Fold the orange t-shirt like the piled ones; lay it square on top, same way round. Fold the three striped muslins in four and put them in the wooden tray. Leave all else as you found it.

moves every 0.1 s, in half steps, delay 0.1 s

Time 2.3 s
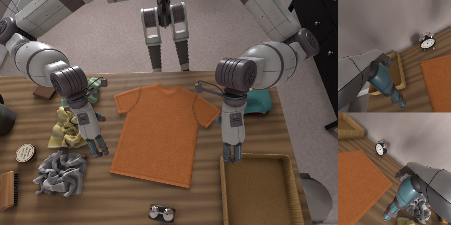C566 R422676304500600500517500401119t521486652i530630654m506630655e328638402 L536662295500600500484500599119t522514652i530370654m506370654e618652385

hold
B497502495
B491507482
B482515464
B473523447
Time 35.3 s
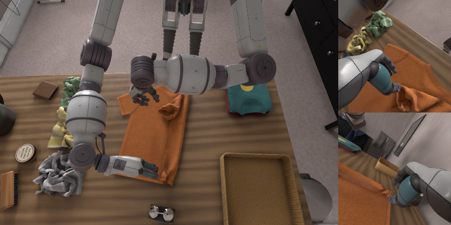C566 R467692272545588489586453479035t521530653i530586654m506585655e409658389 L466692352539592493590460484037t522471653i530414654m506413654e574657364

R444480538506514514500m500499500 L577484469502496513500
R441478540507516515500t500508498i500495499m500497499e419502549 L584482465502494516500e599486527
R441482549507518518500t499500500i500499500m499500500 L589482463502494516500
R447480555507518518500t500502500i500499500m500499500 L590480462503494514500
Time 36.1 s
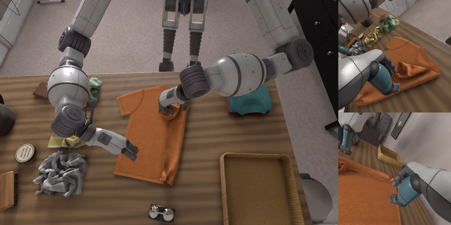C566 R446685292520597489586477454029t521533653i530583655m506583654e379660410 L497686337520598497597479490037t522471653i530414654m506413654e609653375

R493496579510518513500 L554494421502494516500
R498498579509518511500 L545498416502494513500
R503502581510518510500e455490549 L534500410500492511500
R505504581510518510500 L526502408500492511500
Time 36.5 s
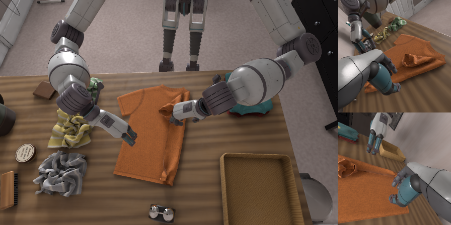C566 R444685308511599493580487442030t521533653i530583655m506583654e368659421 L508685321511599499599489494037t522471653i530414654m506413654e617652379

R511502578509518511500 L513504406500494511500
R521508579507516510500 L504506407499496510500
R531508575507516507500 L490508407499496507500
R536510569506514506500 L479510410497496506500e444494463
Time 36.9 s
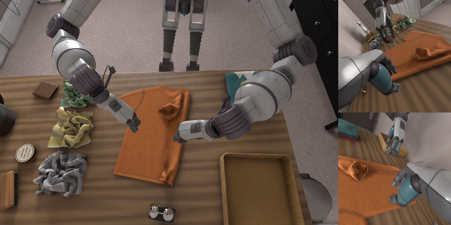C566 R447686324503600497573496432030t521533653i530583655m506583654e361658430 L510686303503600500600497498037t522471653i530414654m506413654e613652377

R548514563504512504500 L463510414e433490457
R553518557503512503500 L454512419e424490454
R560522553503510500500 L444514423497500500500e414490456
R561524546503508500500 L438516426e410488457
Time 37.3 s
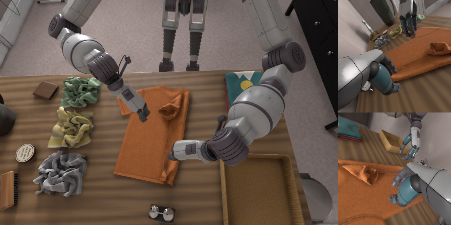C566 R455688335500600499567499426030t521533653i530583655m506583654e360661434 L504688288500600500600500499037t522471653i530414654m506413654e600650368

R564522543500506500500 L435516429e407484460
R564528543500506500500 L435520432e406482462
R557530536500506500500 L440524441
R548532528500506500500 L444526454
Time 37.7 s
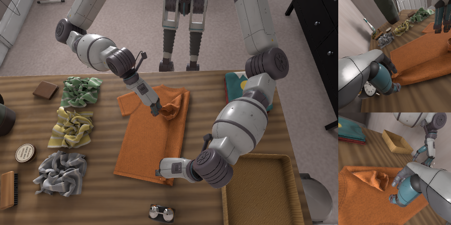C566 R469693345500600500563500422030t521533653i530583655m506583654e365667434 L490692272500600501600500499037t521471653i530414654m506413654e581648360

R536534518 L456528471
R523528508 L469526486
R510518501 L483516495
hold
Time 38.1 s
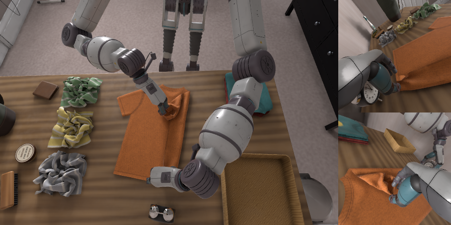C566 R475699348500600500561500421030t521533653i530583655m506583654e370673435 L483697267500600500600500499037t521471653i530414654m506413654e568646357

hold
hold
hold
R500504500 L500504500
R500508500 L499510499500502500500
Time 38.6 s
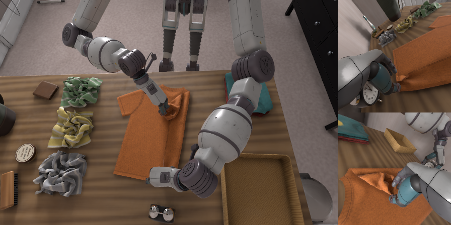C566 R476700348500600500561500421030t521533653i530583655m506583654e370673435 L482698266500600499600500499037t521471653i530414654m506413654e567646357

R500514500 L500516497500504500500
R500516500 L499520496500506500500
R499520501 L500524494500506500500
R499522501 L500528494501506501500
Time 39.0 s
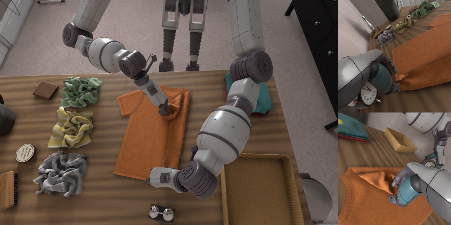C566 R476702348500600500561500421030t521533653i530583655m506583654e370674436 L482700266500600499600500498037t521471653i530414654m506413654e565646357

R499524501 L500526494500506500500
R500522500 L500524494500506500500
R500516500 L500516494500506500500
R500510500 L500512497
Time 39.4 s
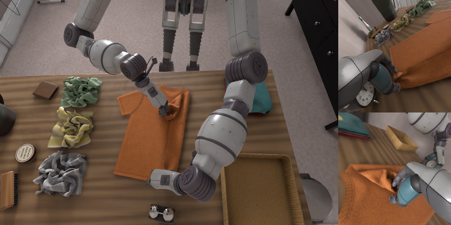C566 R475707348500600500561500421030t521533653i530583655m506583654e370675437 L482706265500600500600500493037t521471653i530414654m506413654e561647356

L499506499
hold
hold
hold
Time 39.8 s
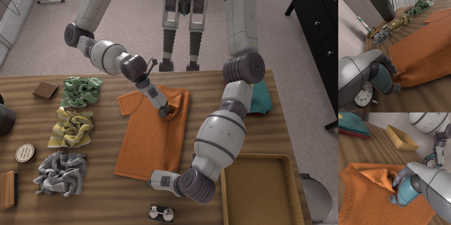C566 R475708348500600500561500421030t521533653i530583655m506583654e370676438 L482707265500600500600500491037t521471653i530414654m506413654e559646356

Rt500501500i500498500m500499500
Rt500505500i500494500m500496500
Ri500494500m500495500
Rt500504500i500494499m500495500
Rt500504500i500494499m500495500
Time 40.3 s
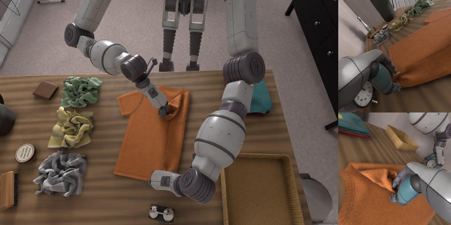C566 R475708348500600500561500421021t522537653i530577655m506579654e370676438 L482707265500600500600500491037t521471653i530414654m506413654e559646356

Ri500495500m500495500
Rt500504500i500496500m500495500
Rt500504500i500496500m500495500
Rt500504500i500495500m500495500
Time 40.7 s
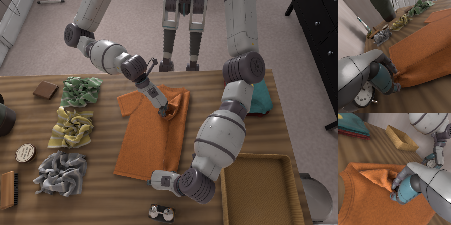C566 R475708348500600500561500421010t522541653i530571654m506573654e370676438 L482707265500600500600500491037t522471653i530414654m506413654e559646356

Rt500504500m500495500
Rt499504500i500495500m500495500
Rt499504500i500495500m500495500
Rt500504500i500495500m500495500
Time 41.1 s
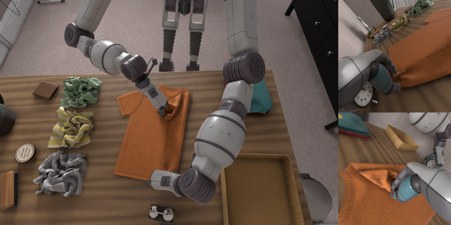C566 R475708348500600500561500421000t521546653i530566655m506566655e370676438 L482707265500600500600500491037t521471653i530414654m506413654e559646356

Rt500505500i500495499m500495500
Rt500506500
hold
Rt502515495i499488496m501495498
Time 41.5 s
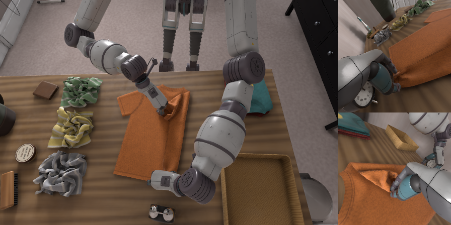C566 R475708348500600500561500421000t520548654i530565656m506561655e370676438 L482707265500600500600500491037t521471653i530414654m506413654e559646356

Rt504529488i498478491m501491495
Rt506539481i498471486m501488493
hold
hold
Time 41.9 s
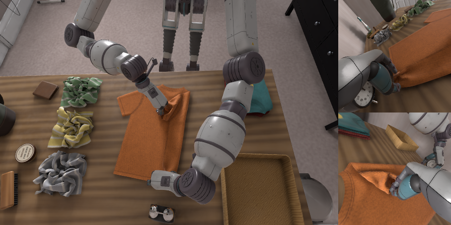C566 R475708348500600500561500421000t518553652i530559654m504559654e370676438 L482707265500600500600500491037t521471653i530414654m506413654e559646356

hold
R499500501 L496500501
R497498503501502499500 L490500502
R494498506501504499500 L484500502
R493496507500504500500 L482500502
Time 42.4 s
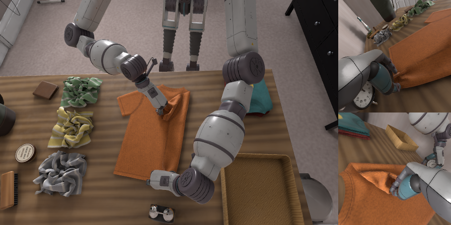C566 R475708349500600500560500420000t518554652i530560654m504559654e370676438 L481708265500600500600500491037t521471653i530414654m506413654e559646356

R492496509500506500500 L477500503
R493496510500508500500 L473502505
R492498511500508500500 L473500505
R492498511500506500500 L473502505
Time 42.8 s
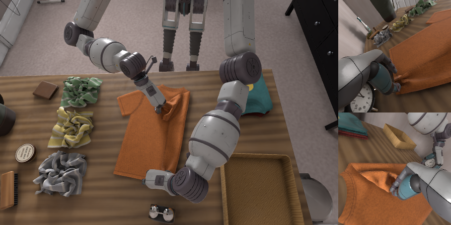C566 R474707350500600500557500418000t518554652i530560654m504559654e369676440 L476708265500600500600500491037t522471653i530414654m506413654e556646356

R492498509500506500500 L475500503
R492498509500506500500 L473502505
R492500511500508500500 L473500505
R492500511500508500500 L472500506500502500500
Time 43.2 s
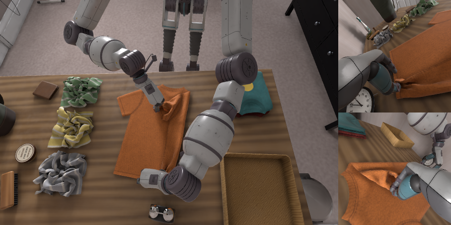C566 R472707352500600500553500415000t517554652i530560654m504559654e368676442 L471708266500600500600500491037t522471653i530414654m506413654e552646356

R492502511500506500500 L473500505
R490500510500506500500e490494510 L473498505e486492497
R490502510500506500500t503497501i500505501m502506501 L475496506e490492499
R492500509500506500500i501506501m501506501 L475492506
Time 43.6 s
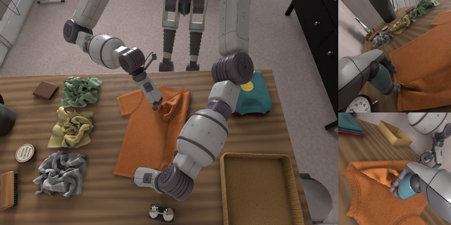C566 R470707355501600500549500413000t518553652i530560654m504559654e367676445 L465708267500600500600500490037t522471653i530414654m506413654e548645356

R493500510500506500500t502496501m501505501 L476488505
R492500511500508500500t502504498i501497499m500500499 L479488505
R492502511t502504498i500497499m500499499 L480486503
R492502509500506500500t503517493i499489495m501494497 L482488505
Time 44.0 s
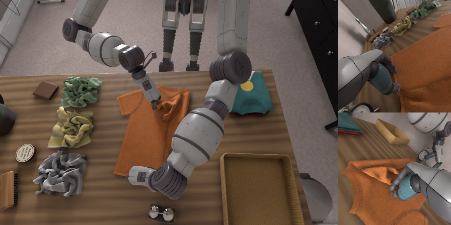C566 R468707357501600500545500410000t519552652i531564655m505564654e366676447 L461705269500600500600500490037t522471653i530414654m506413654e546644355

R494500506t502511496i499493497m501496499 L486488503
R496500504501504501500t501503499i500498499m501499500 L490492504
Rt501499500i500501500m500501500
hold
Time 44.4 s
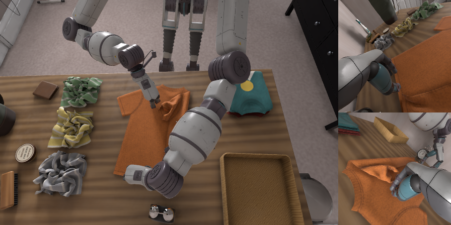C566 R467707358501600500543500410000t519553652i531564654m506563654e365676449 L458703269500600500600500491037t522471653i530414654m506413654e545644355

hold
Ri500499500m500499500
Rt501501500
R501496501t501499500i500501500m500501500
R506488503499502499500t501490501i501509501m500510501
R511478505499504499500t500480501i500518501m500513501
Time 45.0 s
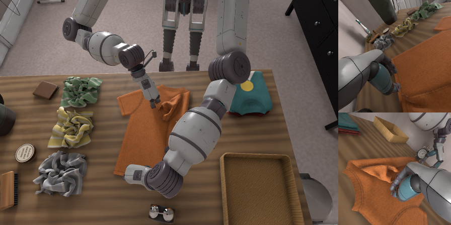C566 R467707358500600500542500409000t520551652i532566655m505565654e365676449 L458703269500600500600500490037t522471653i530414654m506413654e545644355

R517468508500506500500t500480501i499520501m500519501
R524462510i498513500
R534460511499506501500
R544470509t501498500
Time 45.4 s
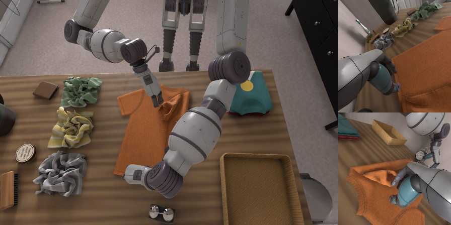C566 R471700360501600500539500408035t520530653i531586656m505585655e367677446 L458703269500600500600500490037t522471653i530414654m506413654e545644355

R552482506t501500500i499499499m501501499
R555492503
R557496502
R558500503e546518464
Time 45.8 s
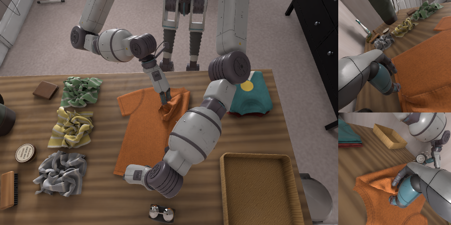C566 R480697361500600499537499407036t521529653i530586655m506586654e375681440 L458703269500600500600500490037t522471653i530414654m506413654e545644355

R559500502
R558500503
R558500503
R557504502
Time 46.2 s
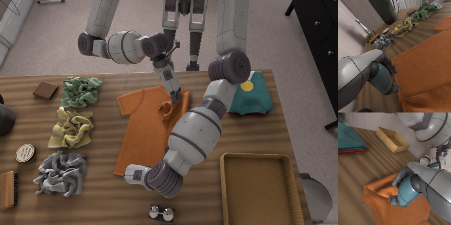C566 R493697361500600500537500407036t521530653i529586654m506586654e385685433 L458703269500600500600500490037t522471653i530414654m506413654e545644355

R554514499
R545526499
R533534498
R520534497e511510505
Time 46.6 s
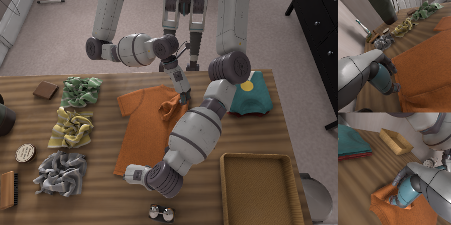C566 R502699361500600500537500407036t521530653i529586654m506586654e394689429 L458703269500600500600500490037t522471653i530414654m506413654e545644355

R510530496e503506506
R506520500e500502506
R503510500
R500502500
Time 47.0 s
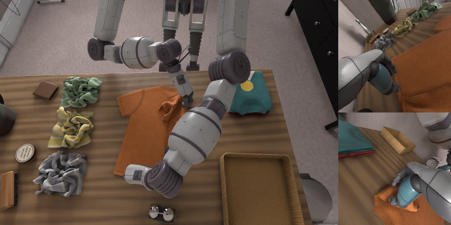C566 R505705361500600500538500407036t521530653i529586654m506586654e396691430 L458703269500600500600500490037t522471653i530414654m506413654e545644355

hold
hold
R494502497500502500500
R490504496
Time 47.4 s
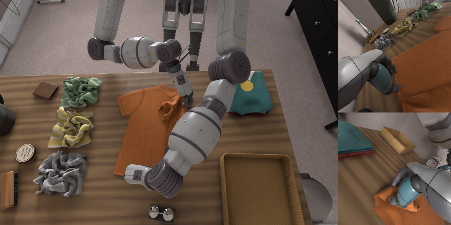C566 R505706361500600500537499407036t521530653i529586654m506586654e396691430 L458703269500600500600500490037t522471653i530414654m506413654e545644355

R484506493
R480506492501500499500
R474506489
R472504489
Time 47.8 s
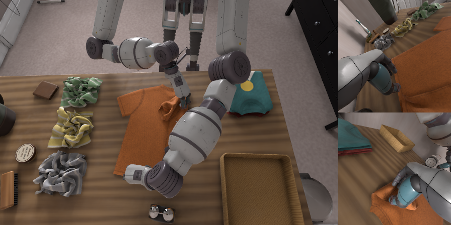C566 R502707360501600500537500407036t521530653i529586654m506586654e394690432 L458703269500600500600500490037t522471653i530414654m506413654e545644355

R469502489
R472500489
R470502488
R469502489
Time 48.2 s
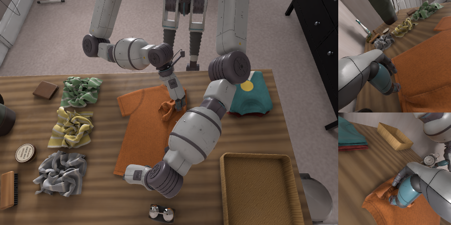C566 R496707357501600500537500407036t521530653i529586654m506586654e389689434 L458703269500600500600500490037t522471653i530414654m506413654e545644355

R469502489
R470500488
R470500488
R470500491
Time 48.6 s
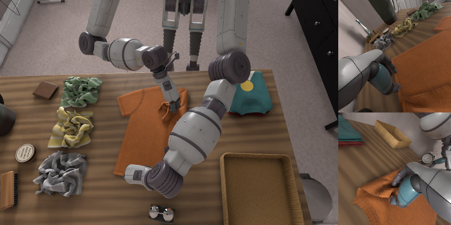C566 R490708355501600500537500407036t521530653i529586654m506586654e385687436 L458703269500600500600500490037t522471653i530414654m506413654e545644355

R470502491e476484505
R469502489
R470500488
R469500489
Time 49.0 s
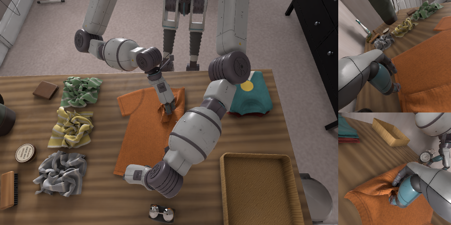C566 R484708353501600500537500407036t521530653i529586654m506586654e380684437 L458703269500600500600500490037t522471653i530414654m506413654e545644355

R469500489
R469502489
R470502488
R470502488
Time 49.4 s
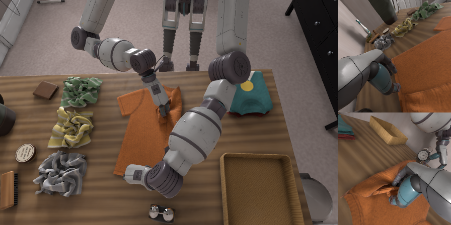C566 R478708351501600500537500407036t521530653i529586654m506586654e376681439 L458703269500600500600500490037t522471653i530414654m506413654e545644355

R469500489
R469500489
R469500489
R472500489
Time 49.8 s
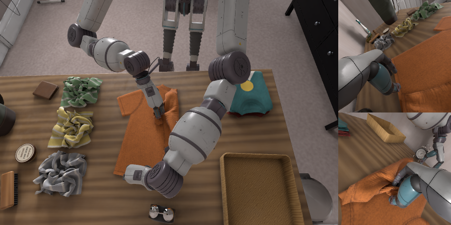C566 R472708349501600500537500407036t521530653i529586654m506586654e372679441 L458703269500600500600500490037t522471653i530414654m506413654e545644355

R469502489
R469500489
R470496491
R472492489
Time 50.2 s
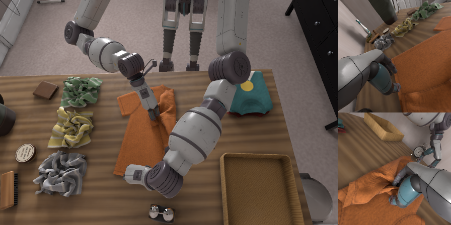C566 R466708346501600500537500407036t521530653i529586654m506586654e369677443 L458703269500600500600500490037t522471653i530414654m506413654e545644355

R473486490
R476482493
R480478495
R482482496
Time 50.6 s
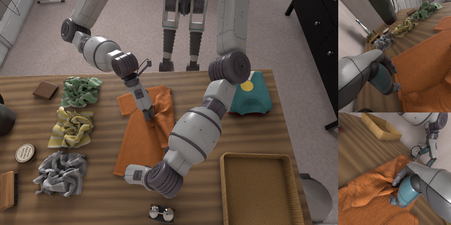C566 R460705345501600500537500407036t521530653i529586654m506586654e366674444 L458703269500600500600500490037t522471653i530414654m506413654e545644355

R484486496
R489490497
hold
hold
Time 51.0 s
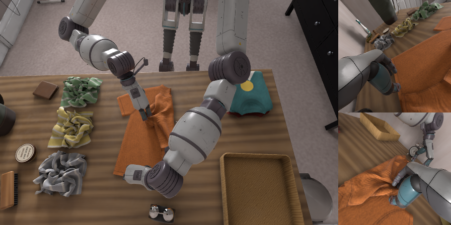C566 R458702344501600500537500407036t521530653i529586654m506586654e364672444 L458703269500600500600500490037t522471653i530414654m506413654e545644355

R500500500
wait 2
R504498501
R509496503
R513494504e503496489
R516494504501500501500e504498487
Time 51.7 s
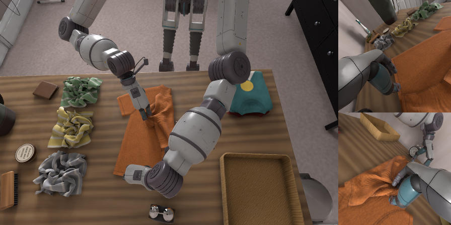C566 R458702344501600500537500407036t521530653i529586654m506586654e364672444 L458703269500600500600500490037t522471653i530414654m506413654e545644355

R518492507
R523492508
R523490508 L500500500
R524490507499500501500
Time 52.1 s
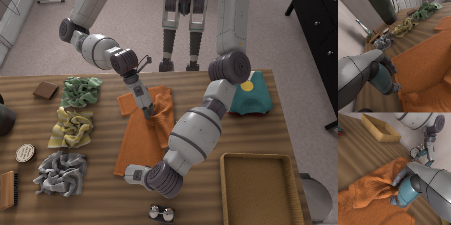C566 R462700346500600501537500407036t521530653i529586654m506586654e365672441 L458703269500600500600500490037t522471653i530414654m506413654e545644355

R524488507
R523490508
R518492507
R518492507
